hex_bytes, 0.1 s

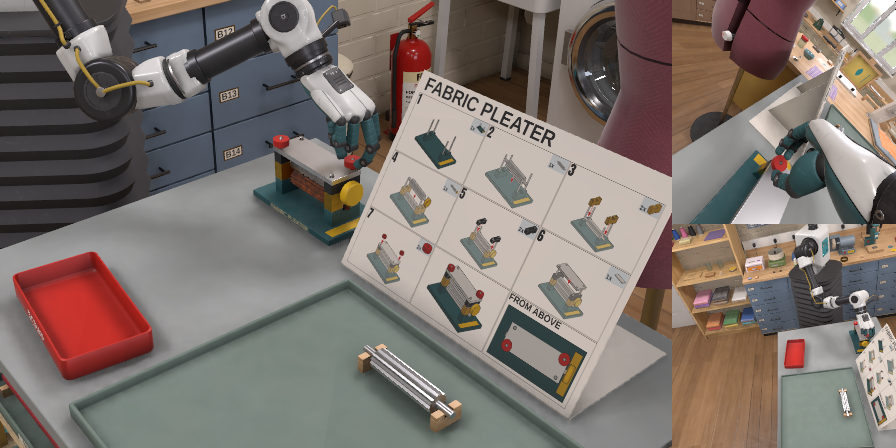R 21 668 1292, 1 100 1, 78 0 -62, 22, tips 15 29 124, 24 66 126, 6 66 126, -10 40 65, -21 39 59. Base. Camera 786, 0 52 85, 100 0 0

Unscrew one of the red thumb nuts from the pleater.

7F7802800800800800F278048278017F781D8057FE867807800800800800800800800800800
